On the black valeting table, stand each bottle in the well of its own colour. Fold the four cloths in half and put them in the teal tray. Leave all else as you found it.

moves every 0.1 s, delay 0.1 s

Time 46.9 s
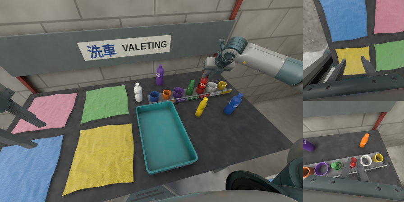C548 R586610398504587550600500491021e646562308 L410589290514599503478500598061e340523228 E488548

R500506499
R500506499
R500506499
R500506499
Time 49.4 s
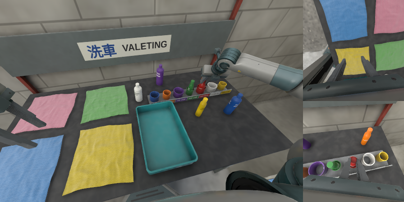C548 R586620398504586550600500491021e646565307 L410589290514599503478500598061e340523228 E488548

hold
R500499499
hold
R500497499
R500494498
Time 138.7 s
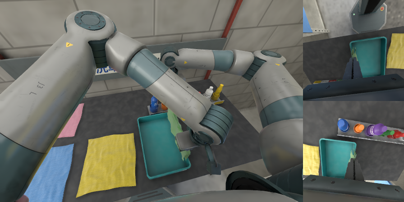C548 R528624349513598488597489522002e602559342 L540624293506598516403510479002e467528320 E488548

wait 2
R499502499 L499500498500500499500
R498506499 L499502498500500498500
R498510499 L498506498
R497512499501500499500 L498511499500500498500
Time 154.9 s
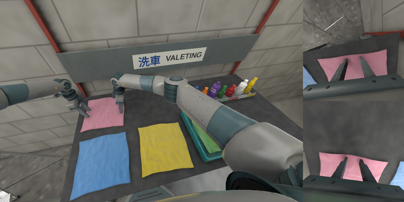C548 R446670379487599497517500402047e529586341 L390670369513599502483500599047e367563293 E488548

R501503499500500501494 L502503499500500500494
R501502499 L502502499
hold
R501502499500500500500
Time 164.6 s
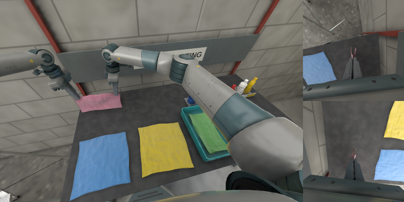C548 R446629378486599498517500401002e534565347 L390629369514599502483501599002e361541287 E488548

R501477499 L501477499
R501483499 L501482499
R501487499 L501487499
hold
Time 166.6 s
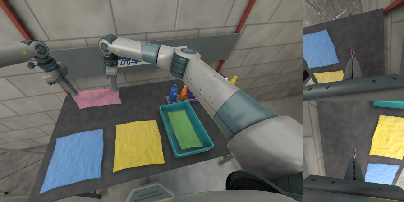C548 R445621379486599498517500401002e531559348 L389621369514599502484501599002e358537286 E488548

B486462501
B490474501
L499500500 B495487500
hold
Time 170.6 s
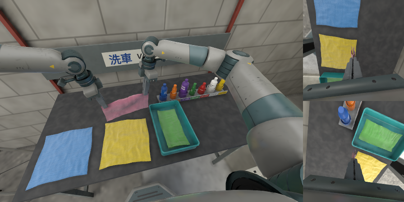C548 R494621369487599494544500410002e582561349 L443621345512599506456500590002e369525292 E488548

R543499495499489499500 L553499477499489500500
R541499498499488499500 L552499478499488499500e534491524
R539499500499487499500 L552499479499487499500e537490524
R537499502499486499500 L553499479499486499500
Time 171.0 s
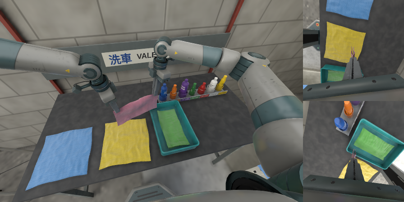C548 R507621368488599492555500416002e594561345 L460621338511599507446500584002e379522300 E488548

R536499503499485499500 L554499479499485499500
R535499505499484499500 L555499480499484499500
R533499506499484499500 L555499482499484498500
R531499506499483499500 L555499482499483498500e551495522
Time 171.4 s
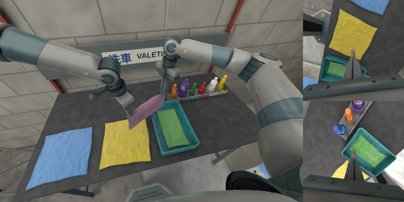C548 R519620370491599489568498427002e602561342 L477620332511599508432502573002e393519308 E488548

R530499506499483498500 L555499483499483498500
R528499505499483498500 L555499484499483498500
R527499505499483498500 L555500485499482498500
R525499506499482498500 L555500485499482498500
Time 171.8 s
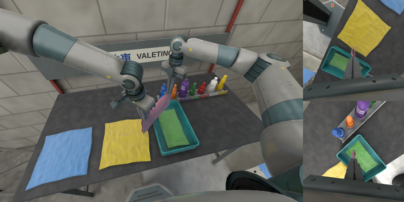C548 R529621372494599486581496441002e606561340 L495620327511599509420504559002e409517315 E488548

R523499506499481497500 L555500486499481497500e555499511
R520499505499479496500 L555500487499480497500e555501509
R518500505499479496500 L556500488499478496500e554502507
R515500504499478496500 L556500489499478495500
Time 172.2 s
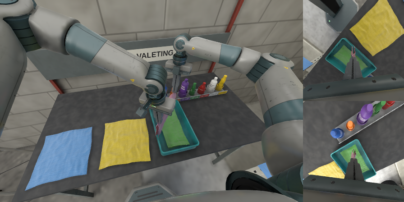C548 R536621374499599484590494457002e608560339 L511621323511599509410506543002e428516319 E488548

R513501504499478495500 L555501491499477495500
R510501503499478495500 L553501492499478495500
R508501502500478495500 L550501494499479495500
R506500501500480495500e491490505 L545501496500480495500
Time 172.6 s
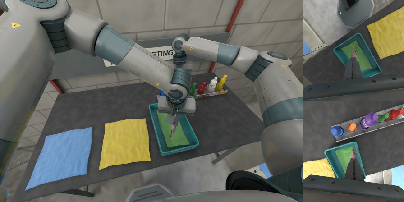C548 R541621376509598484598488484002e606559340 L531621320513598511402511516002e444518320 E488548

R505500499500481495500e493485504 L541501497500481495500
R504500499500483496500e493485504 L537501498501483495500
R504500498500485496500 L533501498501485496500
R504500498500487497500 L529501499501487496500
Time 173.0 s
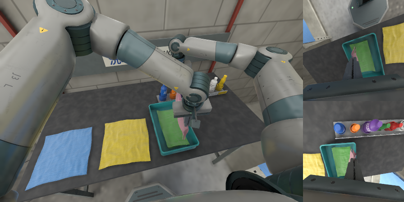C548 R543622376517598487599483505002e604555342 L545622320515598514401516495002e457520320 E488548

R503500497500489497500 L525500500501489497500
R502500497500491498500 L521500500500491497500
R501500497501492498500 L517499500500492498500
R501499498501494499500 L512500499500494498500
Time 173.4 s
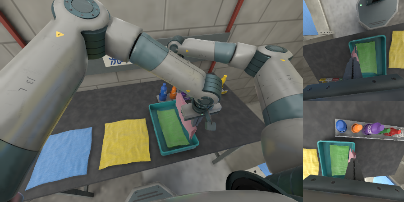C548 R544622376521597489597481516002e603554342 L553622320517597517403519483002e465521319 E488548

R501499498501495499500 L508499499501495499500
L504499499
L502499499
hold
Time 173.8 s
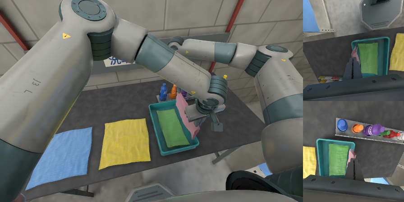C548 R544623376523597491596479521002e604554342 L556622321517597518404520479002e468521318 E488548

hold
hold
hold
hold
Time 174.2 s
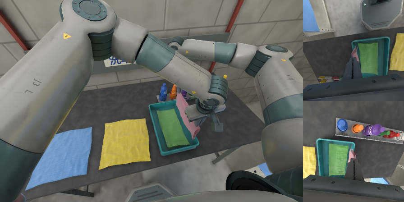C548 R544623376523597491595479521002e604554342 L556622321517597518404520479002e469521318 E488548

R497499498 L497499498
hold
hold
R498498499
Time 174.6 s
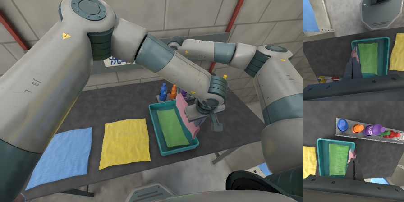C548 R544623376523597491595479521002e603554342 L556623321517597518404520479002e468521318 E488548

hold
hold
hold
hold
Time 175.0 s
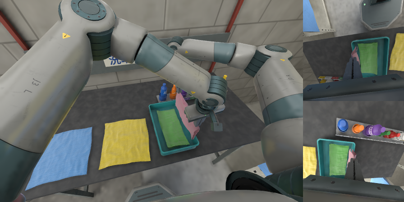C548 R544622376523597491595479521002e603554342 L556623321517597518404520479002e468521318 E488548

hold
hold
hold
hold
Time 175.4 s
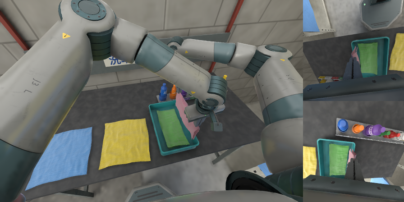C548 R544622376523597491595479521002e603554342 L556623320517597518404520479002e468521318 E488548

hold
R499501498 L499502498500500499500
R499504498 L499505498
R499509498500500499500 L498509498
R498512498 L498512499500500499500e498516505
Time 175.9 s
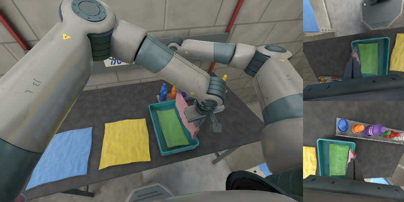C548 R544623376523597491595479521002e603554342 L556624320517597518405521479002e468522318 E488548

R497517499 L497516498e495526508
R497519499500500499500 L497520498e495527508
R496522499 L496523498500500499500e496527507
R495523498500500499500 L496524498e495529507
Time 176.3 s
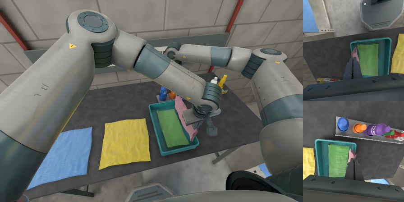C548 R543629376524597491595478521002e602557342 L555629320518597518405521479002e467528320 E488548

R494523497501500499500 L494524497501500498500e488536509
R492522497501500498500 L491522497
R488521496501500498500 L488521496501500497500
R485520495501500498500 L486519496
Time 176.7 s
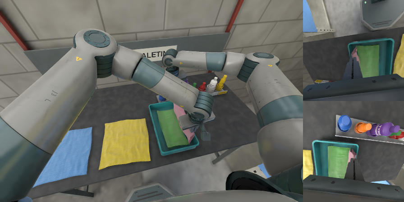C548 R541637375526596491595477521002e600561343 L553637320519596519405523479002e464537323 E488548

R484518495501500498500 L484519495500500497500
R483517495501500497500 L483518495
R483517495501500497500 L482517495500500497500
R482517495501500497500 L482517495501500497500
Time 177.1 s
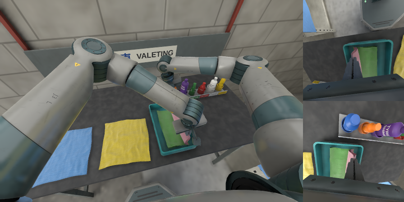C548 R536643374528596492594474521002e594564345 L549644319522596519406526479002e460543324 E488548

R482516496501500497500 L482516495501500497500
R482516495501500497500 L482516494501500497500
R482516495501500497500 L482516495501500497500e482515502
R482516495501499497500 L482517494500500497500e481515502
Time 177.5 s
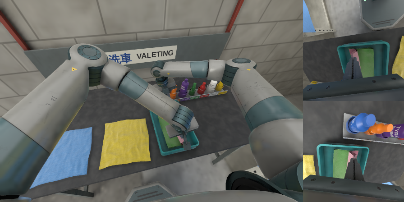C548 R531649373531595492593471520002e588568346 L543649317525595520407529479002e454547325 E488548

R482516495501499497500 L482517495500500497500e481514502
R482515495501500497500 L481516495500500497500
R481516495501500497500 L482516495501500497500
R482516495501500497500 L481517495501500497500
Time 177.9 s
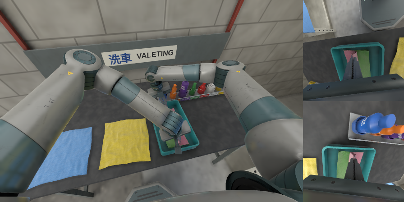C548 R526654372534594493592468521002e580571348 L538654316528594520408532479002e448552326 E488548

R482516495 L482516495501500497500
R483516495501500497500 L482516495501500497500
R484514495 L485514495e480515499
R486512496 L487512496500499498500e485513498
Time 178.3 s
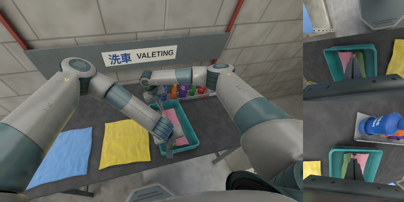C548 R520660370537593494591464520002e573575348 L532660315532593521409536480002e441558326 E488548

R490508497500500499500 L490509496e488508499
R493506498500500499500 L492507497500500499500e489507499
R495503498 Le494505499
hold
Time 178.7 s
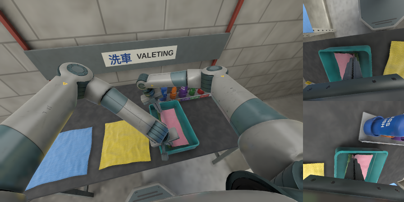C548 R516663370539592494591463520002e568577348 L529664314533592521409537479002e437562325 E488548

hold
hold
R500499499500500500522 L500499499501500499522
hold
